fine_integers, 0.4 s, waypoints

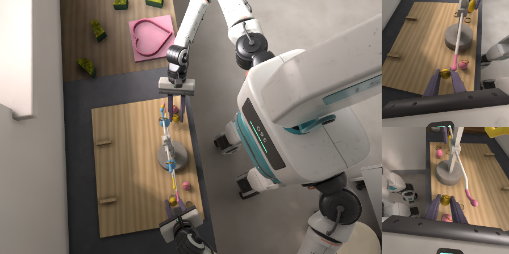R 316 -233 919, 30 56 -77, 88 -47 0, 31. L 454 54 919, 3 -54 -84, -100 -5 0, 31. Base. Camera 394 74 1915, -11 -24 -96, -91 41 0
31560,-23285,91872,-22958,-13719,-8186,3090,45427,5443,91905,19497,-18514,5719,3091,0,0,0

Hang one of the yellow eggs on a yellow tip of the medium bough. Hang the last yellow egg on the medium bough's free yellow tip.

30187,-26530,101666,-21479,-15354,-7607,2784,44388,8816,101727,17643,-19953,5116,2792,1,0,1
